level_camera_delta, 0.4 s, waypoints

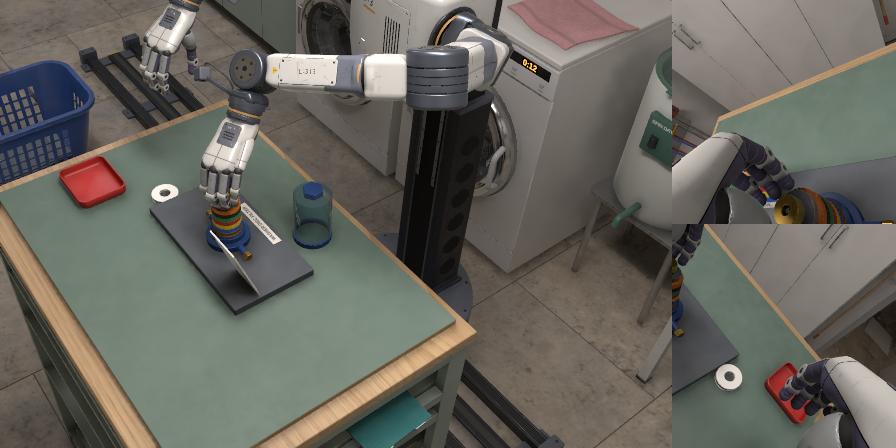R -285 907 1335, 0 100 0, -56 0 -83, 67, tips 15 6 124, 21 88 125, 4 88 125, -12 89 122, -28 91 109. L -173 966 1073, 0 100 0, 45 0 89, 35, tips 15 -22 124, 21 -72 126, 4 -71 125, -13 -72 121, -28 -75 109. Base. Camera 2024, 2 70 72, 100 -3 0

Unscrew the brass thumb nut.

R500500500500500500501t500499500i500501500m500500500r500500500l500500500 L503500500500593500501t499500500i500501500m500499500r500500500l500500500 B500500500
